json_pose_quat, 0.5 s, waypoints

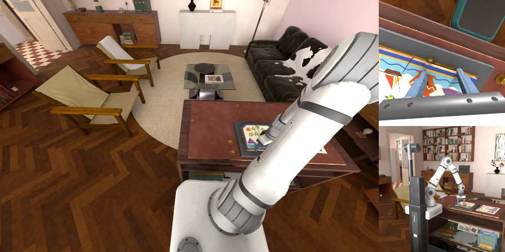R 380 -245 876, 1 0 -100, -41 91 0, 60. Base. Head 3 52. Camera -1 154 1530, 62 3 -78, 5 -100 0
{"arm": {"position": [0.380, -0.245, 0.876], "rotation": [0.004, -0.209, 0.978, -0.002], "gripper": 0.060}, "base": [0.000, 0.000, 0.000], "head": [0.052, 0.900]}

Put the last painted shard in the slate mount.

{"arm": {"position": [0.381, -0.245, 0.874], "gripper": 0.075}}
